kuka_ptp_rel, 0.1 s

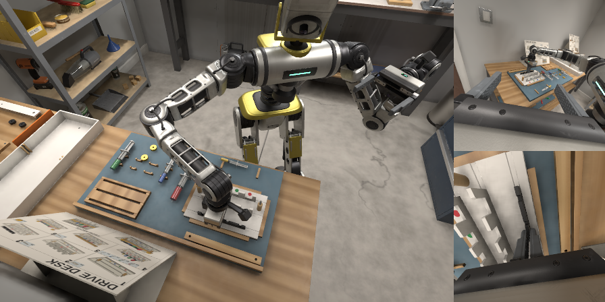R joints 72 64 -76 97 -98 89 -28, 447 -345 50, 0 0 -100, 87 -50 0, 5. L joints 24 28 26 144 -74 89 -5, 299 147 326, 34 -92 -17, -94 -34 0, 110. Torso joints 356. Base. Camera 737 -377 771, -60 12 -79, 20 98 -1

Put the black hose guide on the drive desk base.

R: PTP_REL {A1 0.02, A2 0.02, A3 0.01, A4 0.08, A5 -0.01, A6 0.02, A7 0.06}
R: GRIP(20.1)
L: PTP_REL {A1 -0.04, A2 -0.01, A3 0.11, A4 0.02, A5 0.08, A6 0.03, A7 -0.01}
